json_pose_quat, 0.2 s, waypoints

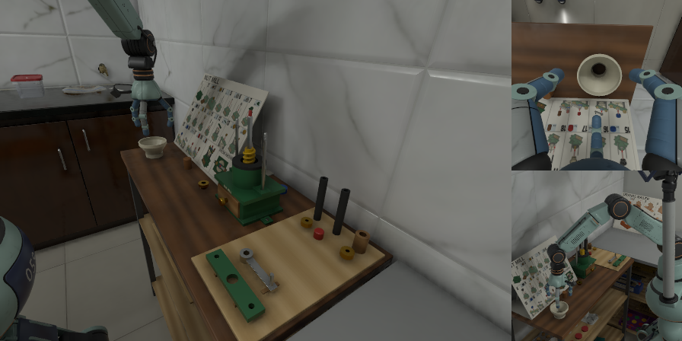R 386 415 116, 0 -1 -100, 48 88 -1, 106, tips 0 -61 147, 52 30 147, -53 30 147. Base. Camera 196 -485 394, 51 73 -45, 83 -55 4
{"arm": {"position": [0.386, 0.415, 0.116], "rotation": [0.002, 0.248, 0.969, -0.006], "gripper": 0.106, "thumb": [0.000, -0.061, 0.147], "index": [0.052, 0.030, 0.147], "middle": [-0.053, 0.030, 0.147]}, "base": [0.000, 0.000, 0.000]}

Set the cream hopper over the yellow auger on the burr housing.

{"arm": {"position": [0.383, 0.423, 0.099], "rotation": [0.002, 0.258, 0.966, 0.000], "index": [0.052, 0.030, 0.146]}}
